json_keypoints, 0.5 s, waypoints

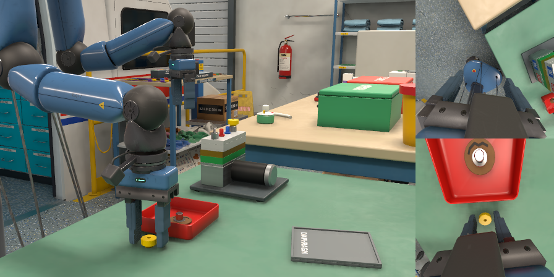R 341 -399 18, 0 -1 -100, 92 -38 1, 40. L 414 170 178, 3 0 -100, 31 -95 1, 94. Base. Camera 386 -1166 347, 7 98 -20, 100 -7 0
{"right": {"points": [341.0, -398.7, 138.2, 313.6, -387.8, 18.1, 369.3, -410.9, 18.4]}, "left": {"points": [410.9, 169.8, 297.8, 431.6, 115.4, 178.3, 396.5, 223.8, 177.2]}, "base": [0.0, 0.0, 0.000]}

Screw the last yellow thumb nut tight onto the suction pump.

{"right": {"points": [340.9, -399.7, 137.5, 323.7, -392.3, 17.6, 357.2, -406.2, 17.4]}, "left": {"points": [411.0, 169.7, 297.0, 431.7, 115.3, 177.6, 396.6, 223.7, 176.5]}}
